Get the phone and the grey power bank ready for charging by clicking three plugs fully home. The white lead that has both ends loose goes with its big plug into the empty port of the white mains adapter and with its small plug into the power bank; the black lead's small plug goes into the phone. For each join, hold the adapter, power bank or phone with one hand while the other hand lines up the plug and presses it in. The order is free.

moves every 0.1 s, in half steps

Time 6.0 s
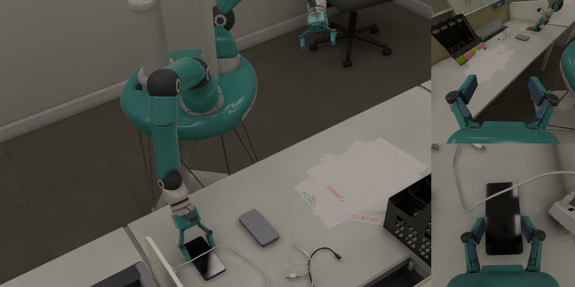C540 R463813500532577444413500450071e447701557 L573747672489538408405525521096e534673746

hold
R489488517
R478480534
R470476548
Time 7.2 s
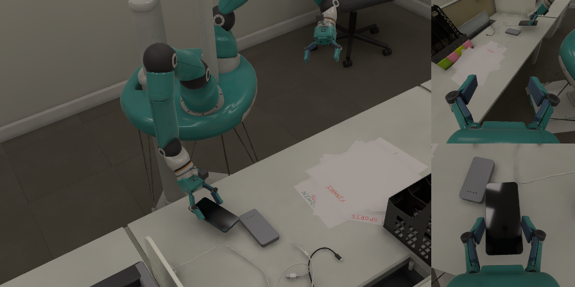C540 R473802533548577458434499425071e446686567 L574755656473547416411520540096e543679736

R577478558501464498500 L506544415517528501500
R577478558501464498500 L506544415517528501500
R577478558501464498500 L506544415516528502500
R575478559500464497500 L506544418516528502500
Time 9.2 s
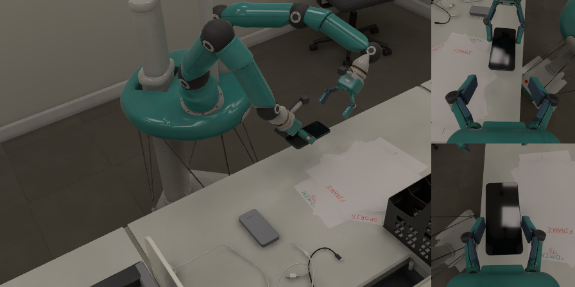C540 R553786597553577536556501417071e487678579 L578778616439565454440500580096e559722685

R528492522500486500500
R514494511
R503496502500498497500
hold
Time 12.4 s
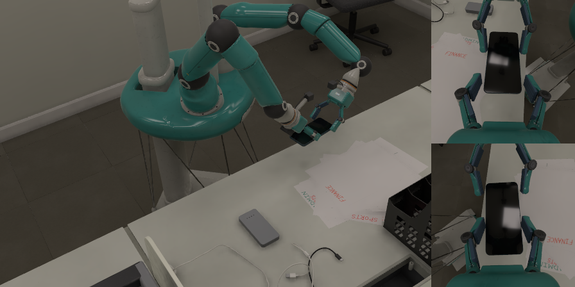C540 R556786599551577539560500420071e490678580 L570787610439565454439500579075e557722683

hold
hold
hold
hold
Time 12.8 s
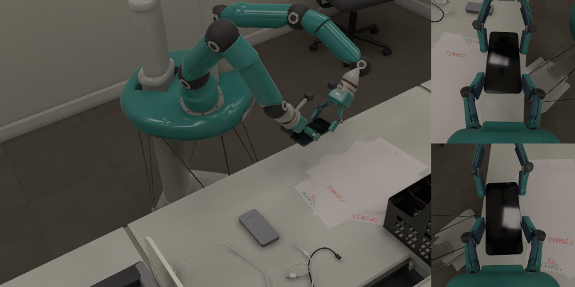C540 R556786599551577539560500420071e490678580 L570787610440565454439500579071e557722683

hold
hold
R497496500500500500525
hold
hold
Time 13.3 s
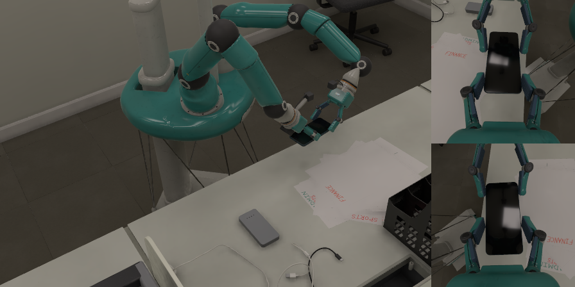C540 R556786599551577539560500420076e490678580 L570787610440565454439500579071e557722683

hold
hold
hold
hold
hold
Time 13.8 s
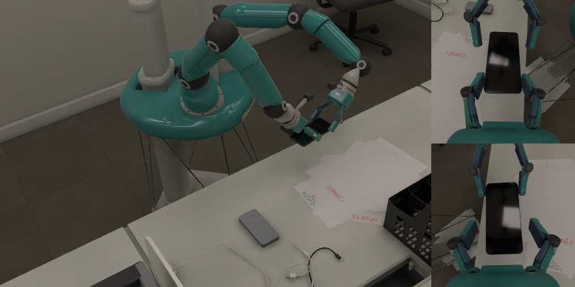C540 R556786599551577539560500420096e490678580 L570787610440565454439500579071e557722683

R494486495
R483466489
R475452473499506502460
R475450455496514505460
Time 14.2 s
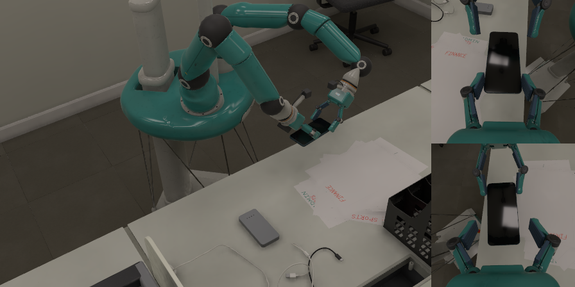C540 R553780595552577537559500419096e484674582 L570787610440565454439500579071e557722683

R483466441495522506460
R497490436494528508460
R504506434493532509460
R505510435493534509470
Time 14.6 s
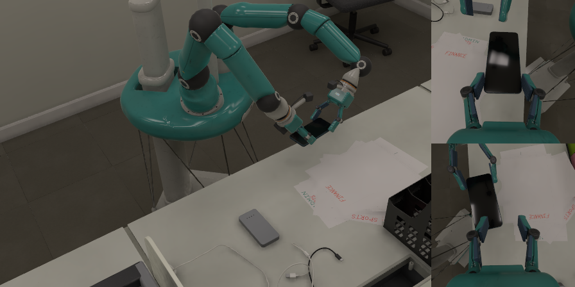C540 R551777582553582523541499409056e479672583 L570787610440565454439500579071e557721683

R505510435492534507500
R504510434492534507500
R505512433493536505500
R506512434495536503500
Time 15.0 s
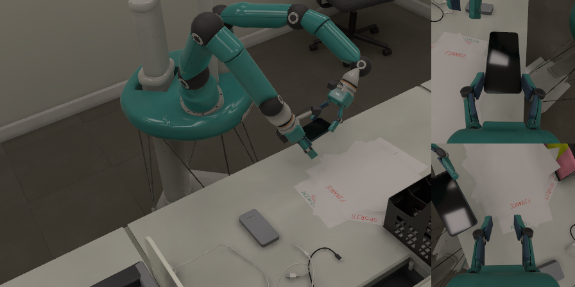C540 R553780567553585505516496401037e481674581 L570787610440565454439500579071e557721683

R504512434493536502500
R504514434493536499500
R504514434494536498500
R504516434494534498500
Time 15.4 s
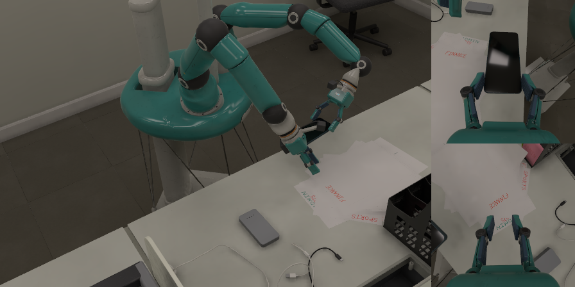C540 R554783552551585487488492401036e484677578 L570787610440565454439500579071e557721683

R505516433494534498500
R505518433495536493500
R505518433493536492500
R504518434493534489500
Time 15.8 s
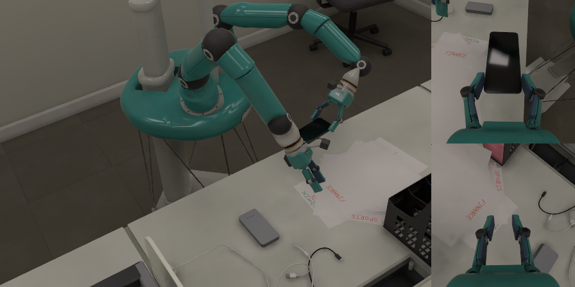C540 R556788537548582470462489408036e488683574 L570787610440565454439500579071e557721683

R504520434493534489500
R504520434493534489500
R504522434493532487500
R504524434492532484500
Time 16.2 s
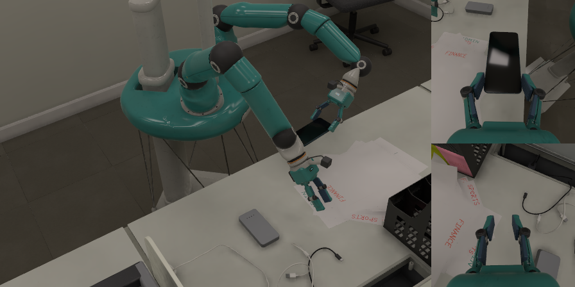C540 R557794522545576454439489421036e493691569 L570787610440565454439500579071e557721683

R504524434492532484500
R502524436492530484500
R501524440492526481500
R501522447492524481500
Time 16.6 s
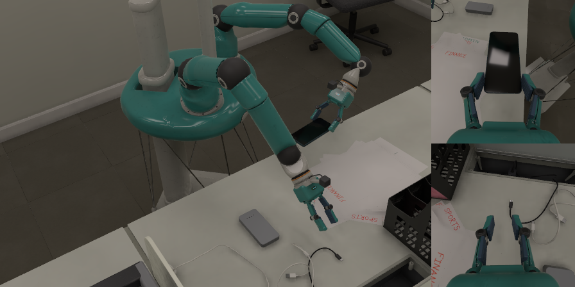C540 R558800507543568440422495438036e497702563 L570787610440565454439500579071e557721683

R501518457493520487500
R501512470495514491500
R499506482496508492500
hold
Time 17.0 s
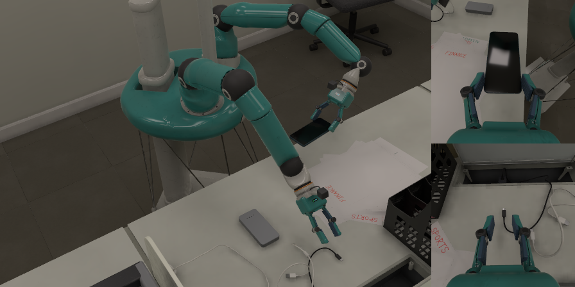C540 R558803500542562433415500447036e499709561 L570787610440565454439500579071e557721683

hold
hold
hold
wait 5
R506508489500500500492
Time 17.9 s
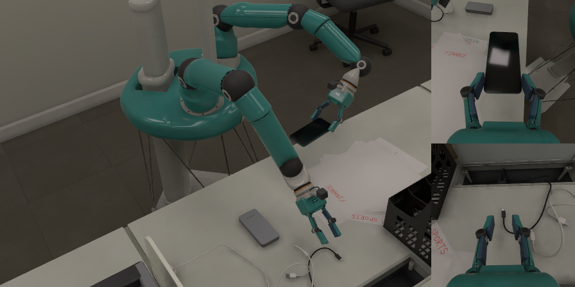C540 R558803500542561433415500447036e499709561 L570787610440565454439500579071e557722683

R513520477
R514526473
R513524477
R510516485
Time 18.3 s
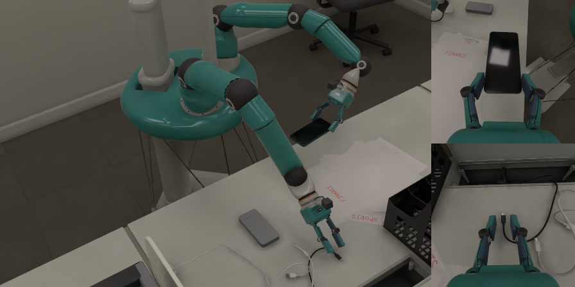C540 R562809494542561433415500447028e501716559 L570787610440565454439500579071e557721683

R506514489
R505512491
R502512494
R500506497
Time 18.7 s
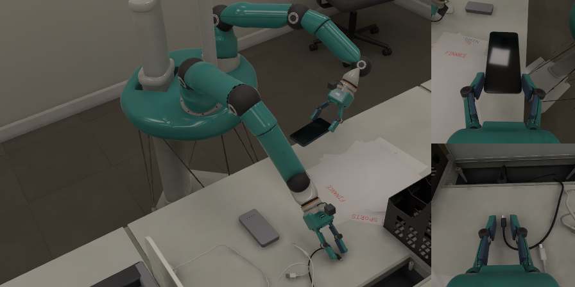C540 R563813492542561433415500447028e503721559 L570787610440565454439500579071e557721683

hold
hold
R500498500502500501472
hold
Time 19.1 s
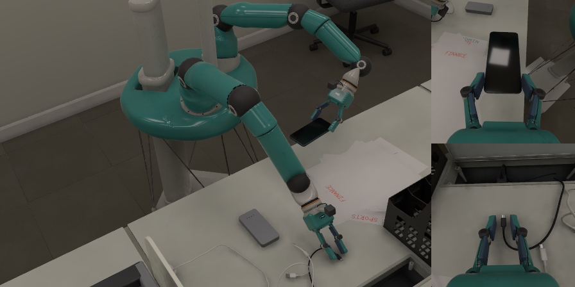C540 R563813492541562433415500447028e503721559 L570787610440565454439500579071e557722683

R500498500500500500500
hold
hold
R497498500
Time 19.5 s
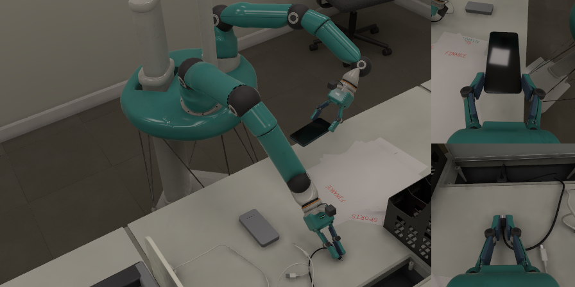C540 R563813492541562433415500447011e503721559 L570787610440565454439500579071e557722683

hold
hold
hold
hold
R495472506
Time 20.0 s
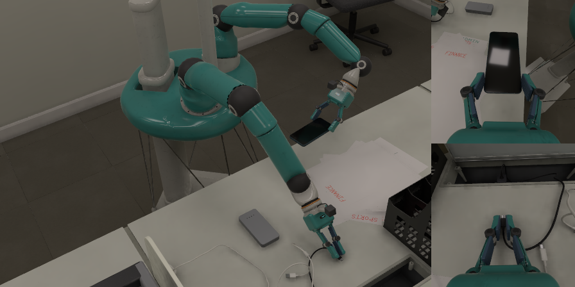C540 R563813492541562433415500447010e503721559 L570787610440565454439500579071e557722683

R492446514
R489426524500498500500
R482424539500494500500
R474440561500486500500
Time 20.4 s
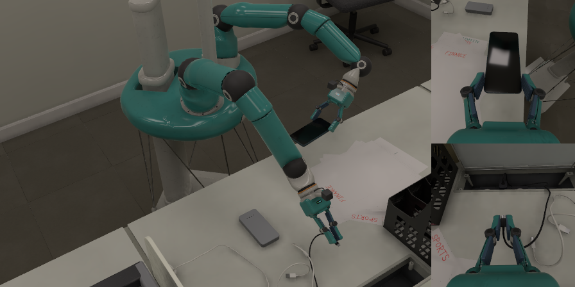C540 R560799498543562434416500446010e498707562 L570787610440565454439500579071e557722683

R469458585500478500500
R466470595500474500500
R465474600500474500500
R465476600499472504500
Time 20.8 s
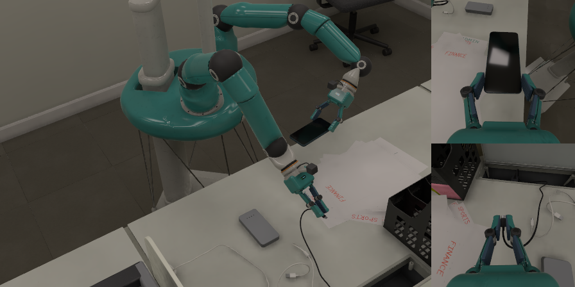C540 R553792518554562442427499432010e490693566 L570787610440565454439500579071e557722683

R465476600498468509500
R467480594497468513500
R469484585499470517500
R475488570498470522500
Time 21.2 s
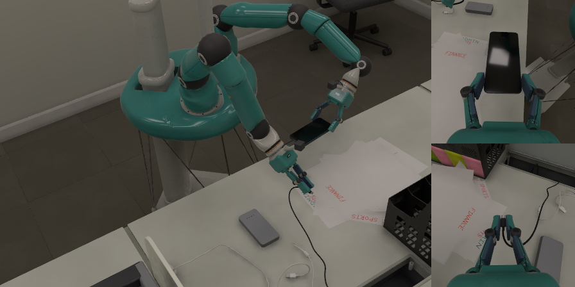C540 R545788538559566454445492417010e483683572 L570787610440565454439500579071e557722683

R481492554496472525500
R486496540496472528500
R488498531497474526500
R488498529499474524500
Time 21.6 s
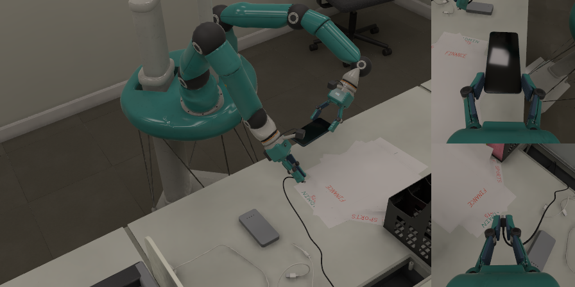C540 R542787548554576464466480408010e481678576 L570787610440565454439500579071e557722683

R488498529500472526500
R489498527503470522500
R490498528505470519500
R488498529506470518500
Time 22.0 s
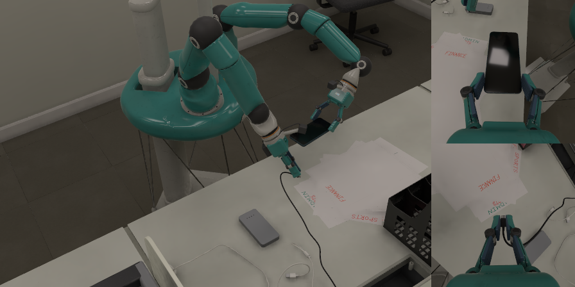C540 R539787554547585476491478403010e479675579 L570787610440565454439500579071e557722683

R488496531508468516500
R486496530509468512500
R488496529511470509500
R489498530515470504500
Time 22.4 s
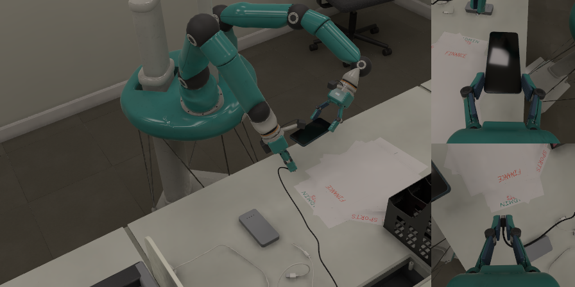C540 R537787560542591493517485403010e477673580 L570787610440565454439500579071e557722683

R490498533516468500500
R490496533517468495500
R488494534517468491500
R488496534518470486500
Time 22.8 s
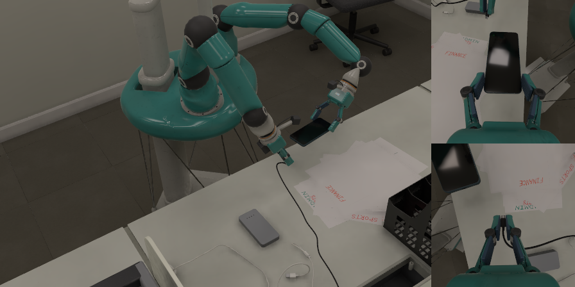C540 R535787568544589515539496408010e475674579 L570787610440565454439500579071e557722683

R488496534519474482500
R490494533520476478500
R488494531520480475500
R489494530518484474500
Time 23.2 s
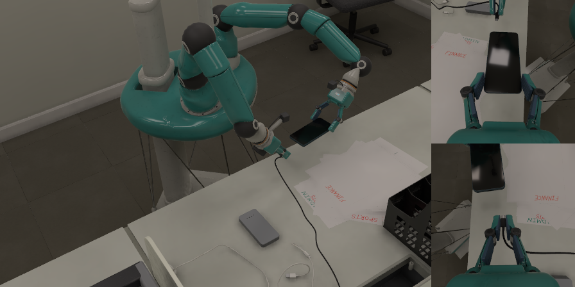C540 R532786575553577536555502417010e474678574 L570787610440565454439500579071e557722683

R493494528515488474500
R503494528513492477500
R515496530508496483500
R525498530505498491500
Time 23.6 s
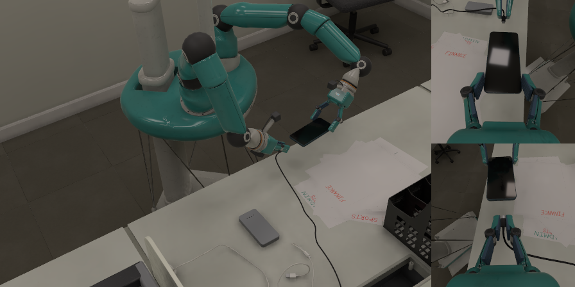C540 R533786581562563547560500420010e474682570 L570787610440565454439500579071e557721683

R527496527
R519496518
hold
hold
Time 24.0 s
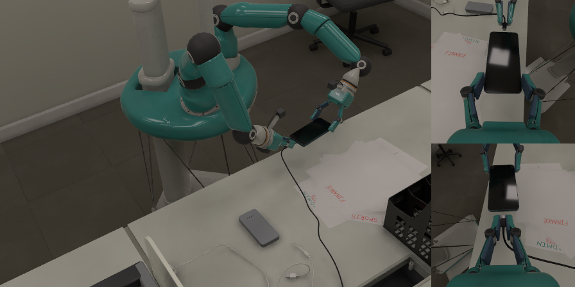C540 R538785585562562548561500421010e477682570 L570787610440565454439500579071e557721683

hold
hold
hold
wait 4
R506498505501500498500
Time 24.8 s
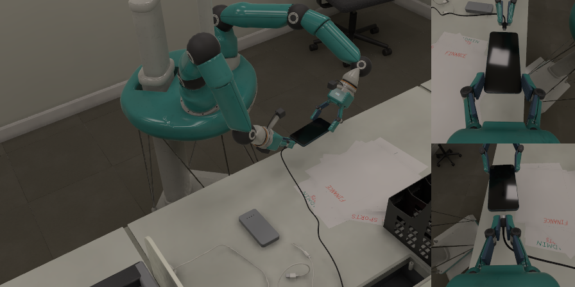C540 R538785585562562548561500421010e477682570 L570787610440565454439500579071e557722683

R514498508
R514496508501500498500
R511496509
R510496510
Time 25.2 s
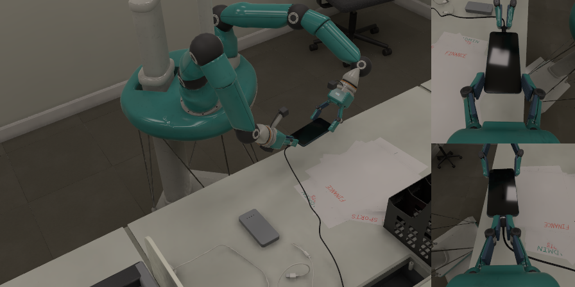C540 R541785587563561548561500421010e479683570 L570787610440565454439500579071e557721683

R510498510
R510496510
R511496511
R514496514
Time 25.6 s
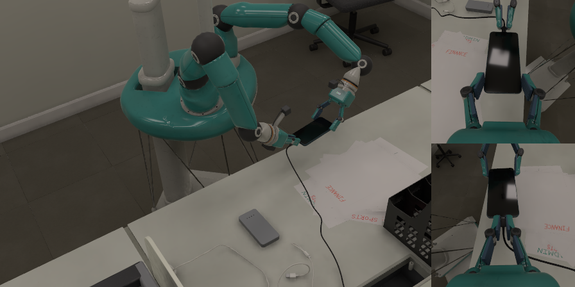C540 R542785588563562547561500420010e480683571 L571787611440566454439500579071e557721683

R516496515
R518496516
R518496516 L485498490499500504500
R515496517
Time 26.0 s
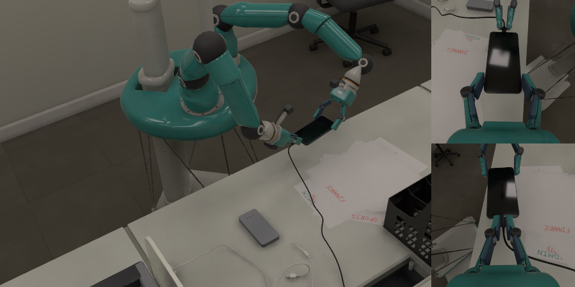C540 R544785589562563547560500420010e481682571 L572787611441566454439500579071e557721684

hold
hold
hold
R505496509
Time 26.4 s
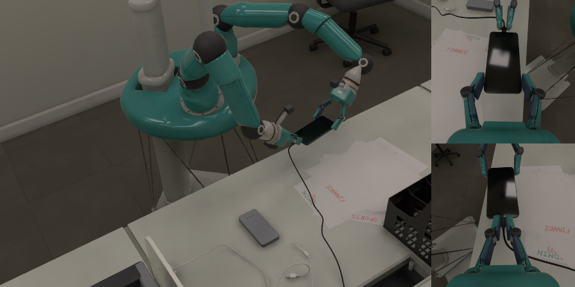C540 R544785589562563547560500420010e481682571 L572787611441566454439500579071e557721684

R498496506
R494496501
R493496499
R491498498
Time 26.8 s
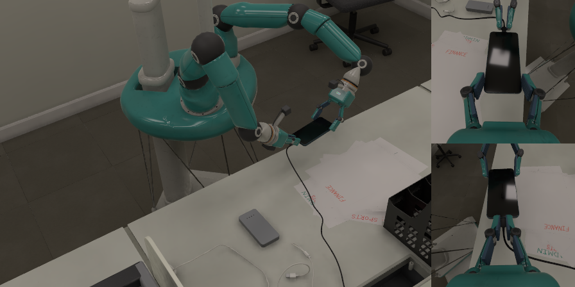C540 R542785588563562548561500420010e480683571 L571787610440565454439500579071e557722683

R490498497
R492498497
hold
R497498500
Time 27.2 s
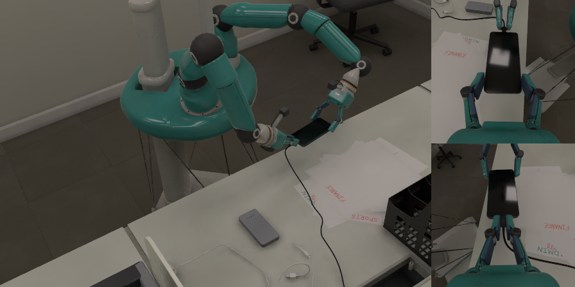C540 R541785587563561548561500421010e479683570 L570787610440565454439500579071e557722682

hold
hold
hold
hold
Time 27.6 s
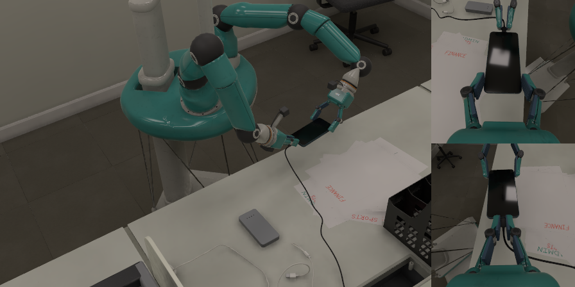C540 R541785587563561548561500420010e479683570 L570787610440565454439500579071e557722682

hold
hold
hold
R497496500500500500510
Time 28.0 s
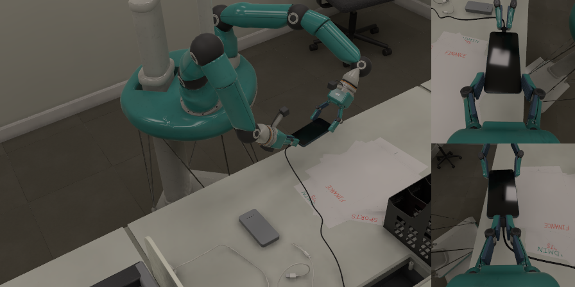C540 R541785587563561548561500420010e479683570 L570787610440565454439500579071e557722682

hold
hold
hold
hold
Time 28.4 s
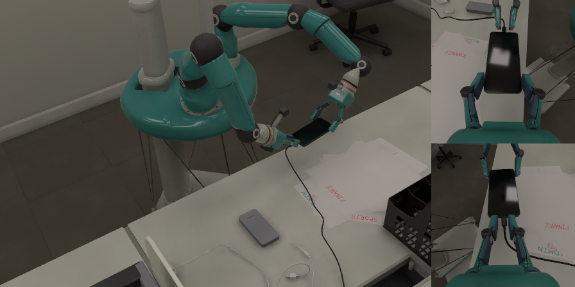C540 R541785587563561548561500420021e479683570 L570787610440565453439500579071e557722683

hold
R498492499
R496478499
R497466500499500502540
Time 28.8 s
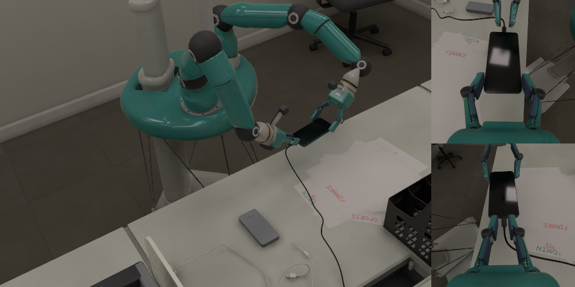C540 R540783587563561548561500420020e478682571 L570787610440565454439500579071e557722683

R502462504498500503540
R511466509496500505540
R520478516494500508540
R527488521493498509540
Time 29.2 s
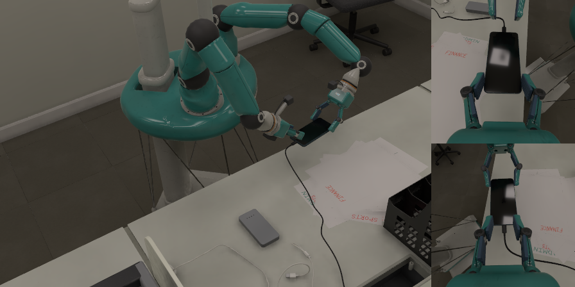C540 R544777590560566546561500421046e477676577 L570787610440565454439500579071e557722683

R528492522494498511540
R527492521494500511540
R524492519493500509529
R522494517494500508500
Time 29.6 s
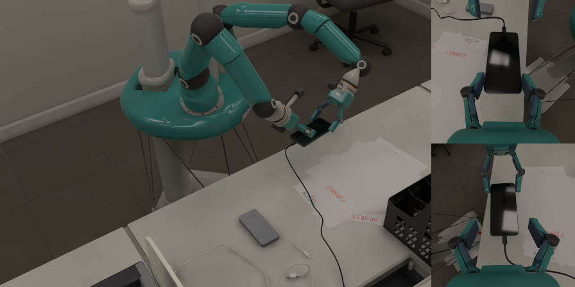C540 R550776594554573542561501421096e480673581 L570787610440565454439500579071e557722683

R524498519495500506500
R520508516495500506500
R516518512
R510526510499500502500
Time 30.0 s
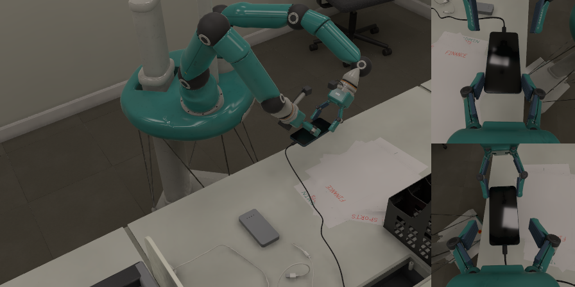C540 R554779597551576540561501421096e484674582 L570787610440565454439500579071e557722683

R507528508
R505528507
R505526504
R503518502
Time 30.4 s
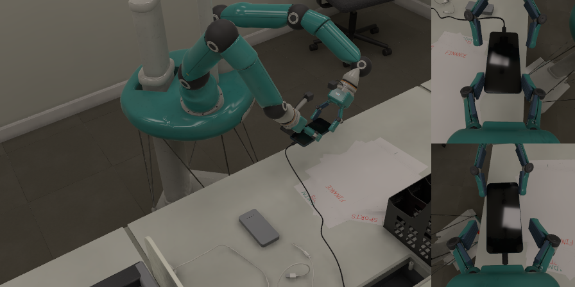C540 R556786599551576540561501421096e490678580 L570787610440565454439500579071e557722683

hold
R499498502
hold
R499498502500500500464
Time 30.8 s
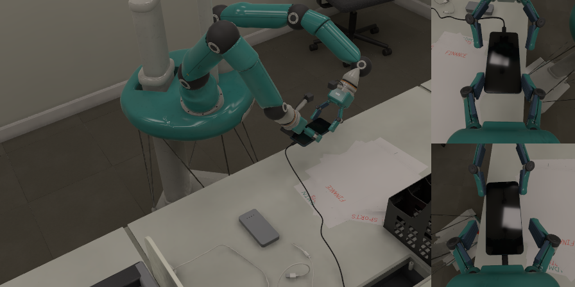C540 R556786599551576540561501421096e491679579 L570787610440565454439500579071e557722683

hold
hold
hold
hold
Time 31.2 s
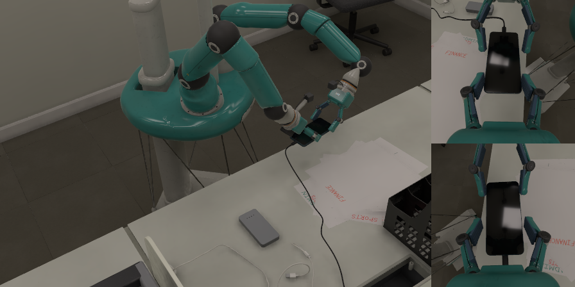C540 R556786599551576540561501421074e491679579 L570787610440565454439500579071e557722683

hold
hold
hold
hold
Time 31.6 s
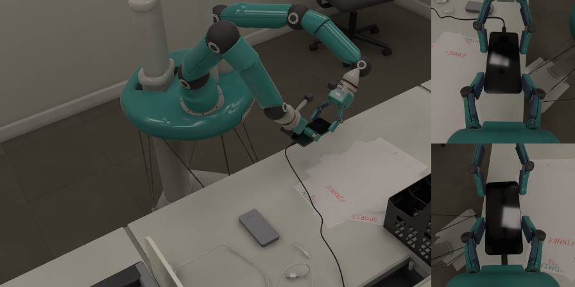C540 R556786599551576540561501421071e491679579 L570787610440565454439499579071e557722683

hold
hold
hold
hold
